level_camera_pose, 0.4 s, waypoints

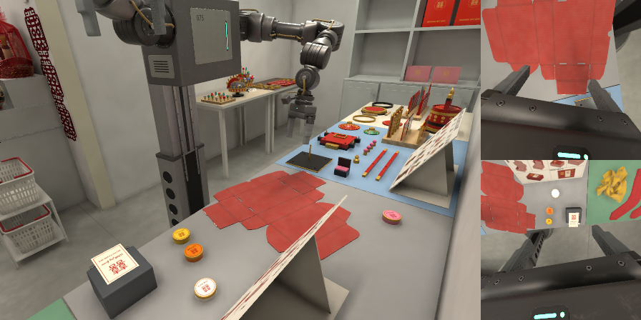R -173 -21 459, 0 100 0, -55 0 -84, 110. L 198 346 912, -15 97 -17, -31 11 94, 110. Base. Camera 577, -2 43 90, 100 4 0
R457495365500600500445500416110 L549586478485597483469511594110 B500500500

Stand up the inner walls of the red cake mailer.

L548597489486598484420499560110
